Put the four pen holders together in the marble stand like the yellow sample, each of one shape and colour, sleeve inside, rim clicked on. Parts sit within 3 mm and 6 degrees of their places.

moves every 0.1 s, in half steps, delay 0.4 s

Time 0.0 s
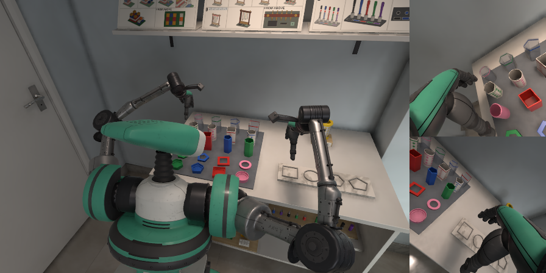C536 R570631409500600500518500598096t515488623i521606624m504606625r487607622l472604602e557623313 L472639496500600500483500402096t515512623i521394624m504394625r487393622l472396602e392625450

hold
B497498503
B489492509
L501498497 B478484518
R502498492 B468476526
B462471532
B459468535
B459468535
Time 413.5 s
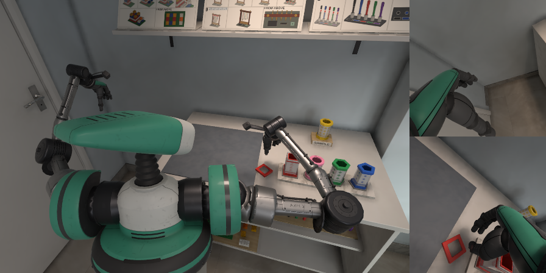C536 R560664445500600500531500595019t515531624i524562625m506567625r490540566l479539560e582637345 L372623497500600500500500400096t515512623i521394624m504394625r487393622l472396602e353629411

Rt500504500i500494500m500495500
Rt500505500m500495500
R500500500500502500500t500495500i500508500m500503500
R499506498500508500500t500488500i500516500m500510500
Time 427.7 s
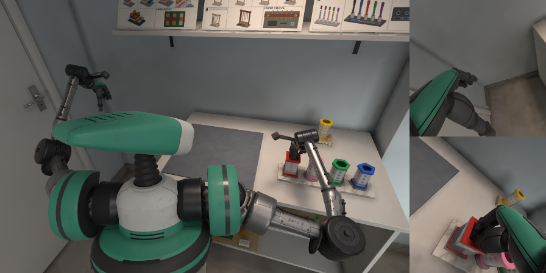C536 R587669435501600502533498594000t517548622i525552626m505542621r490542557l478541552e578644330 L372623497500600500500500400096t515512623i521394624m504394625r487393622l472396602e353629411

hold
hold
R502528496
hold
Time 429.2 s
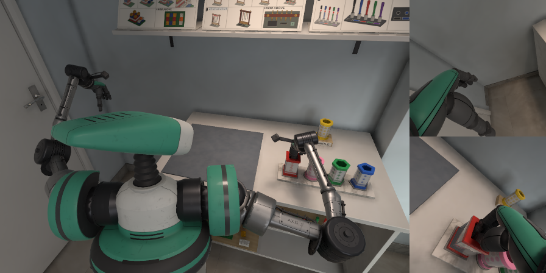C536 R587671435502600503533497594000t516553620i526550626m505536619r490543556l478542551e578644329 L372623497500600500500500400096t515512623i521394624m504394625r487393622l472396602e353629411

hold
R502542493
R502544493
R502546493
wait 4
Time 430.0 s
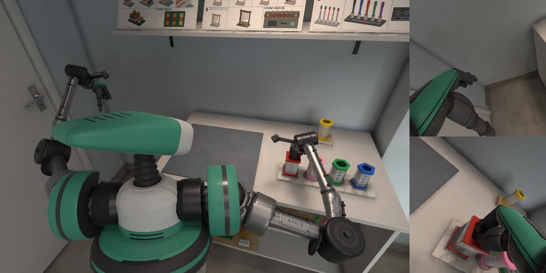C536 R587671435502600503533496594000t516554620i526550626m504536618r490543556l478542551e577644329 L371623497500600500500500400096t515512623i521394624m504394625r487393622l472396602e353629411

hold
hold
hold
hold
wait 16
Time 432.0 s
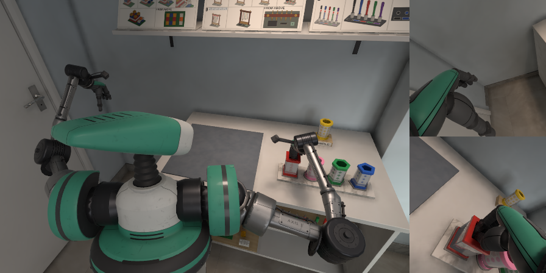C536 R587671435502600504533496594000t516555620i526549625m504535618r490543556l478542551e577644329 L372623497500600500500500400096t515512623i521394624m504394625r487393622l472396602e353629411

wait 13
R502530496
R500518497
R499508498
R499496498
R500488500t500502500e504500515
R500478503m501505503
R498468501t500502499
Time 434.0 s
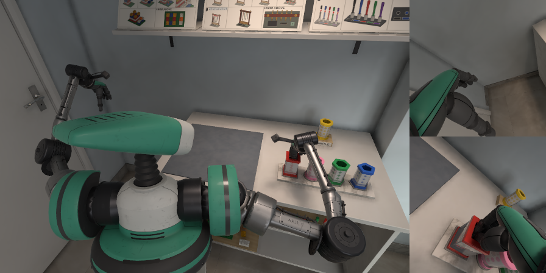C536 R587671435501600502533498594000t516554620i525549625m504535618r490543556l478542551e578644329 L372623497500600500500500400096t515512623i521394624m504394625r487393622l472396602e353629411

R500464500i496493497r500499502l501499502
R501470502t499488504i498502500m502514507r500498505l501498504
R501478502r500498506l501498506
Ri499501500r500498506l500498505
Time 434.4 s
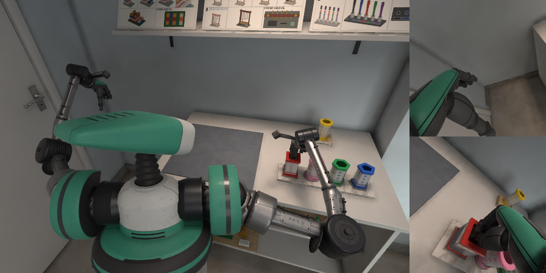C536 R587668435500600500533500595000t516554621i525548625m505536619r490543556l478542551e578644331 L372623497500600500500500400096t515512623i521394624m504394625r487393622l472396602e353629411

Rt500493503i499499500m501512506l500499504
Rt500491503m501512506l500500501
Rt499490503i501500500m501513506r500500501l501500501
Rt499489502m501513505
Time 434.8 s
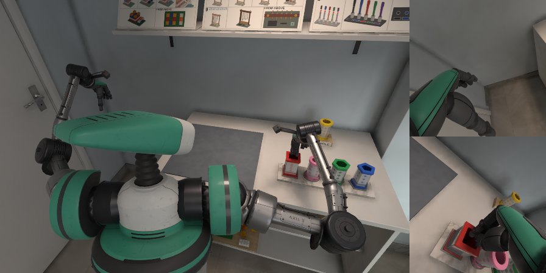C536 R587662435500600500533500595000t515553621i524550626m505537619r490541561l479540556e579642333 L372623497500600500500500400096t515512623i521394624m504394625r487393622l472396602e353629411

R500500500m500513505
Rt498490502
R500498500i501501500r500500499l500500499
R500494500t497480505i503510502m499522508
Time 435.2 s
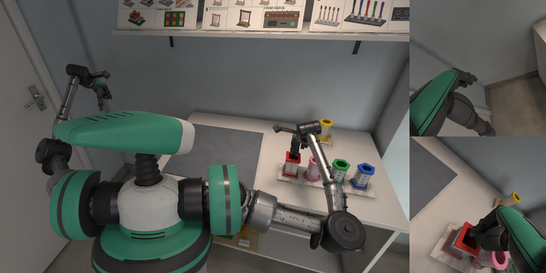C536 R587662435500600500533500595000t515554620i525550626m505538619r490540564l479539558e579642333 L372623497500600500500500400096t515512623i521394624m504394625r487393622l472396602e353629411

R500484500t497461505i503529504m499540508r500500501l500500501
R499466498t496451504i502541503m499544507r500500502
R497446492t497484502i500512502m500517504
R491426474t500506499i497492498m501492499e504498515
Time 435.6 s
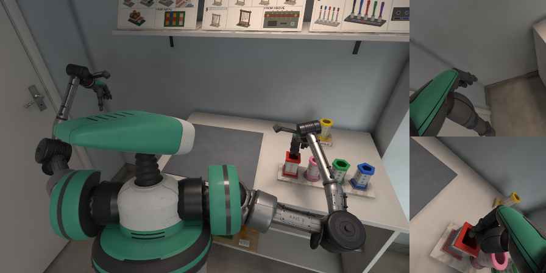C536 R587662435500600500533500595000t515553619i525549625m505540618r490540564l479539558e579642333 L372623497500600500500500400096t515512623i521394624m504394625r487393622l472396602e353629411

R485414454t501510499i498491499m501491499e502504509
R481416439t502497499i498502497m501502498e499506498
R480426435t501487500i499513498m501513499e499504498
R483444445t501483501i499515498m501516500
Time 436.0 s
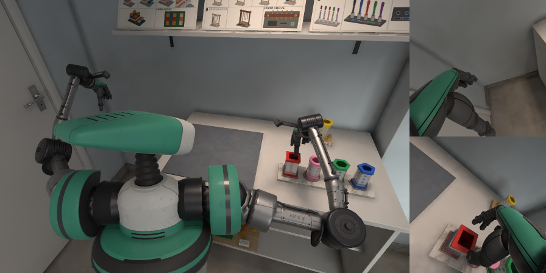C536 R586653434500600500533500595046t512517624i528579629m504577626r490540566l479539559e580641335 L372623497500600500500500400096t515512623i521394624m504394625r487393622l472396602e353629411

R488466464t501482500i499517499m500517500
R493482485t501487500
Rt501493500i499506499m500506500
hold
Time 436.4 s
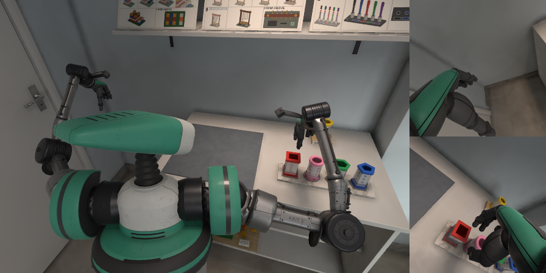C536 R582637422500600501533499595046t514517623i525578626m506578625r490540566l479539559e580642335 L372623497500600500500500400096t515512623i521394624m504394625r487393622l472396602e353629411

hold
hold
hold
hold
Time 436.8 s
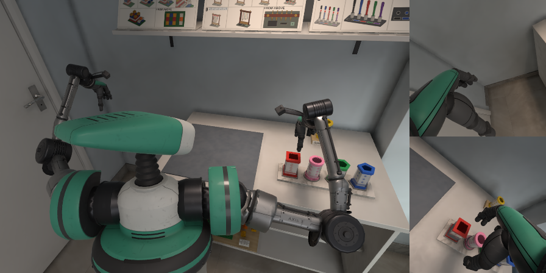C536 R581633419500600500533500595075t515502624i524591625m506592625r490540566l479539559e580642335 L372623497500600500500500400096t515512623i521394624m504394625r487393622l472396602e353629411

hold
hold
hold
hold
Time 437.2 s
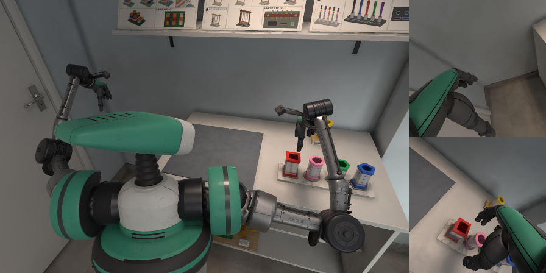C536 R581633419500600500533500595075t515501624i524592625m506592625r490540566l479539559e580642335 L372623497500600500500500400096t515512623i521394624m504394625r487393622l472396602e353629411

hold
hold
hold
hold
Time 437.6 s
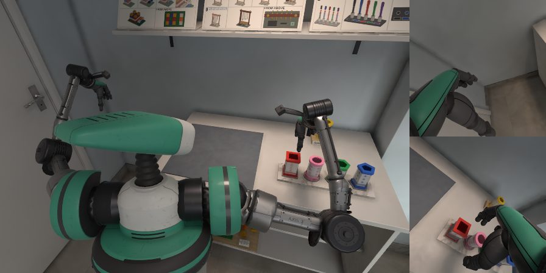C536 R581633419500600500533500595075t515501624i524592625m506592625r490540566l479539559e580642335 L372623497500600500500500400096t515512623i521394624m504394625r487393622l472396602e353629411

done
